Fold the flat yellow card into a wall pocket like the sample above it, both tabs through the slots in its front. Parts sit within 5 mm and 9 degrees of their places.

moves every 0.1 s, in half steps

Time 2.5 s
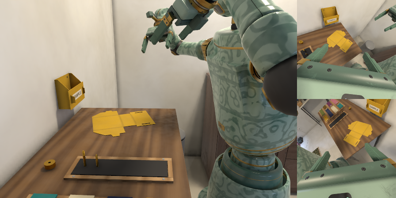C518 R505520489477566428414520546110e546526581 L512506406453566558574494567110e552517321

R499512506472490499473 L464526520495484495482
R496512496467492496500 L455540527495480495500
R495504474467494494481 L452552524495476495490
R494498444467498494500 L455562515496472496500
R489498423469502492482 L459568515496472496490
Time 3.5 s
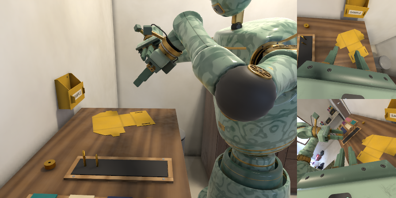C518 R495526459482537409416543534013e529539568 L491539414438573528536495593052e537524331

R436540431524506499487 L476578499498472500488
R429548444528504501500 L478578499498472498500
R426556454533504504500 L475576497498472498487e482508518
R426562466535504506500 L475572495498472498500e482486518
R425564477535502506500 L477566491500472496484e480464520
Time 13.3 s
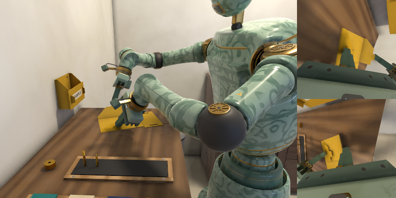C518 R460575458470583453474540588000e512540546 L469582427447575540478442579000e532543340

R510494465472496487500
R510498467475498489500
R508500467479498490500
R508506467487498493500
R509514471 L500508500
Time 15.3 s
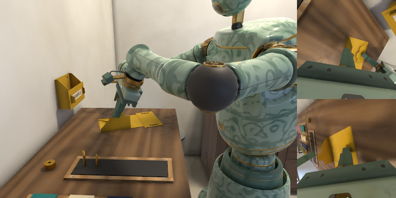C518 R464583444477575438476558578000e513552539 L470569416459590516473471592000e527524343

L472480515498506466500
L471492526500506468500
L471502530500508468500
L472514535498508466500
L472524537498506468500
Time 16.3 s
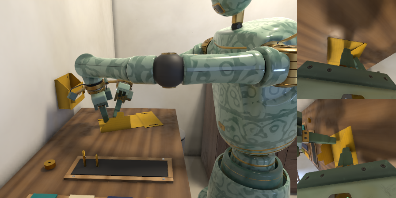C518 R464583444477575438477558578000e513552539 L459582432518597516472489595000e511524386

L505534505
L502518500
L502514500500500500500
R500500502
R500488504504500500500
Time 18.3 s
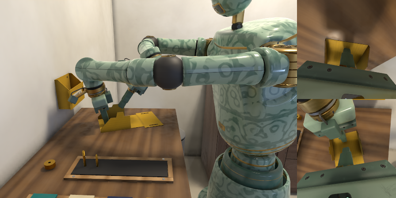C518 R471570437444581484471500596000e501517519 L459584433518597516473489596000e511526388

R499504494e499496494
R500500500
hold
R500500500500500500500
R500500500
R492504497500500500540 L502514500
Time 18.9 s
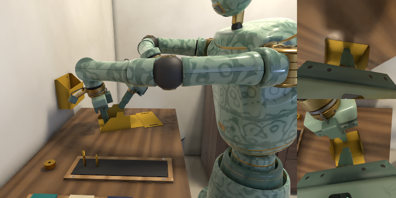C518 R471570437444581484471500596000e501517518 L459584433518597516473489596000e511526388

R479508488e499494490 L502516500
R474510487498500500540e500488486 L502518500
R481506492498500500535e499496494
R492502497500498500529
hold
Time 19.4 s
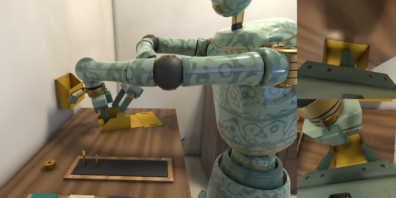C518 R467572435444581483471500596087e501516515 L459584433518597516473489596000e511526387

hold
hold
R498500500500500500507
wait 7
R498502500
hold
R498502500
hold
hold
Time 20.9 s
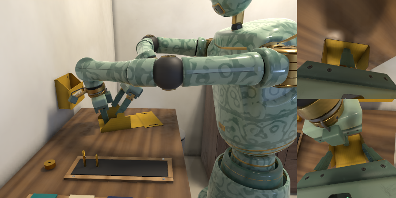C518 R466572434444581483471500596094e501516515 L459584433518597516473489596000e511526387

R498502500500500500496
hold
hold
hold
R500500502500500500506
hold
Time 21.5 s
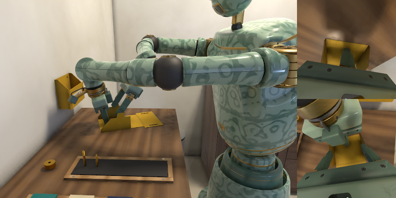C518 R466572435444581483471500596091e501516515 L459584433518597516473489596000e511526387

R498500500
hold
hold
hold
R519500506501500494469
R540498513503500488460
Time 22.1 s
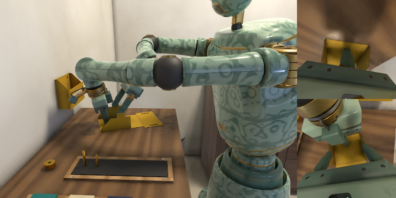C518 R468572435445582483471500596088e501516516 L459584433518597516473489596000e511526387

R559498523506502481460
R576500529509502473466
R586502530510500467500
R588504530510500465488
R584510530510500465500
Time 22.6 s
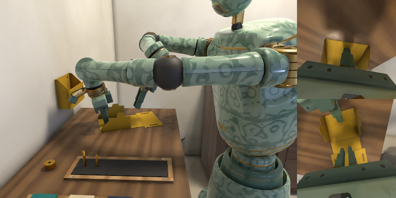C518 R488572442466594490471500596011e502513520 L459584433518597516473489596000e511526387

R580514529512500464495
R576522527512500462500
R569530526510500463495
R553544520508500469500
R536552512507500475500
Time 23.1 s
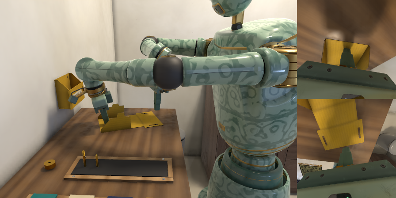C518 R506577449495600498471501596000e501519522 L459584433518597516473489596000e511526387

R517548506506500483500
R504536504
R500520500
hold
R498512500500500498500
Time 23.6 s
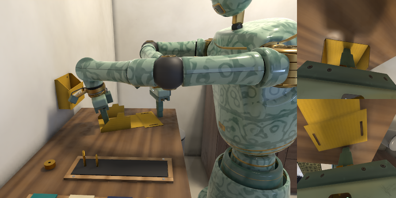C518 R510585450504600501471500596000e501523521 L459584433518597516473489596000e511526388

hold
hold
R492508497
R485506494
R481504492
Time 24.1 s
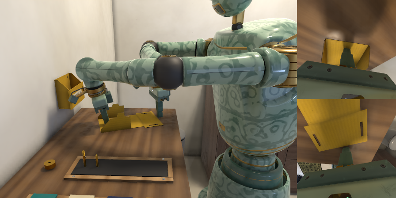C518 R510585450505600501471500596000e501523521 L459584433518597516473489596000e511526388

R481500494
R487492495498502504500
R488480497497502512500
R483470496493500523500
R479468494489500529500
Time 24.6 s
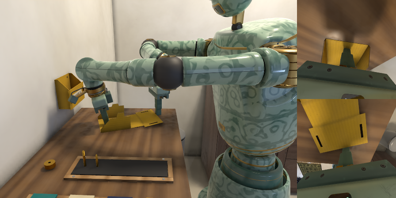C518 R508582449499600500472500596000e501520521 L459584433518597516473489596000e511526387

R473468493490500535500
R465468490488500538500
R456466487488500538500
R452460485488500538500
R452456485488500538500
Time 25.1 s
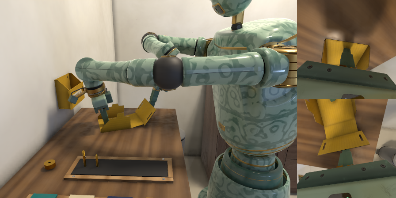C518 R499572447467594490472501596000e502512523 L459584433518597516473489596000e511526387

R452454487490500535500
R446456484493500525500
R439462481
R433474480498500504500
R433486482498500504500
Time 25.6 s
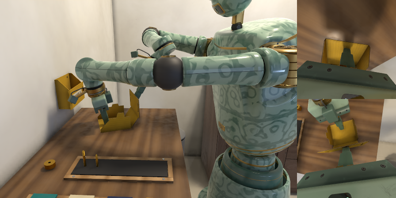C518 R484562442450585485472500596000e503507522 L459584433518597516473489596000e511526387

R444498484499500506500
R456506487499500506500
R462512488499500506500
R465516490497500506500
R469520492497500506500
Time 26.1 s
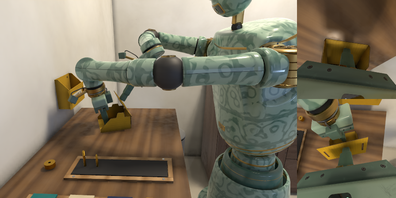C518 R472563439446583484472500596000e502510520 L459584433518597516473489596000e511526387

R473522493
R477520493498500504500
R479518494499500506500
R485516496498500504500
R488514497498500504500
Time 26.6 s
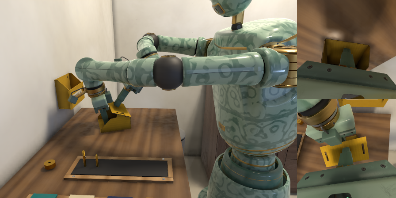C518 R466568437442580483472500596000e501514518 L459584433518597516473489596000e511526388

R490516497
R492516497
R494514499500500502500
R496514500
hold
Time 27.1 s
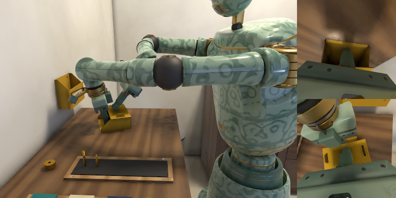C518 R465571437440578482471500596000e501516518 L459584433518597516473489596000e511526387

R498510500
hold
hold
R507496505 L500496498
R516482512500500496512 L497470494500500500510
R527468523500498496500 L492436485499498506509
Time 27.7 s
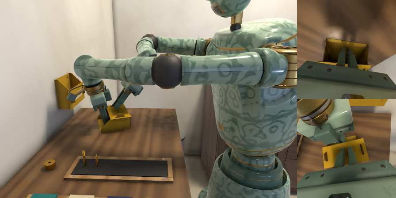C518 R466570438441579482472500596012e501515519 L458582432518597516473489596008e511524387

R538460534502494496518 L493414475497498512519
R540460546504492496500 L500410462496496519500
R539462556503490494527 L510416450495496525535
R536464564503490492500 L524428443493496529500
R530466569505490489529 L538444443492496533530
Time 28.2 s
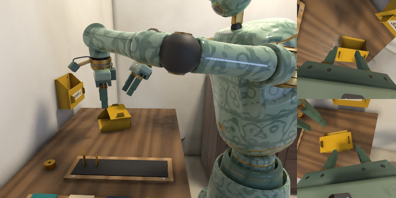C518 R476558453447582479464500593071e506508534 L461558419495599511472488595068e515511367

R518470568505488489500 L546460444492496533500
R510472565503488492524 L552470448494496533527
R503478558503490494500e535486556 L555480453493494529500
R498482549503494494500e529488545 L550488462495496525500
R497488527e515498524 L531496476498498514500
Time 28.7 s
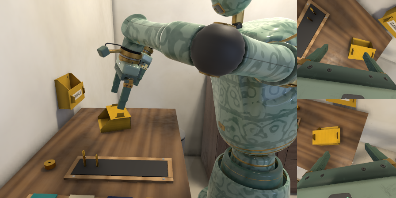C518 R478552468455586477456500590110e515505551 L474552407467594505472485595110e528507344

R499498508
hold
hold
L502498502498500500500
hold
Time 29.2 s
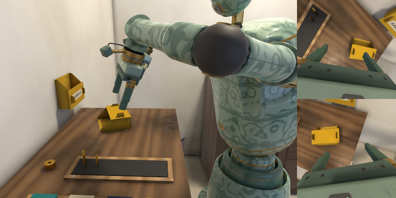C518 R477552468455586478456500590110e515506552 L474552407466594504472486595110e529507342

R502498500 L500500500
hold
hold
hold
hold
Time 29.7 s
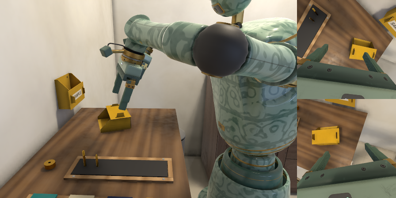C518 R478552468455586478456500590110e515506552 L474552407467594504472486595110e529507342

hold
hold
hold
hold
hold
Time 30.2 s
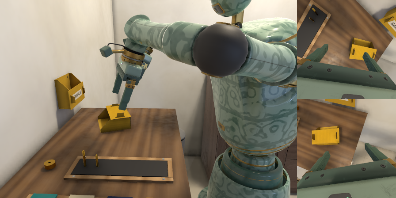C518 R478552468455586478456500590110e515506552 L474552407467594504472486595110e529507342

done
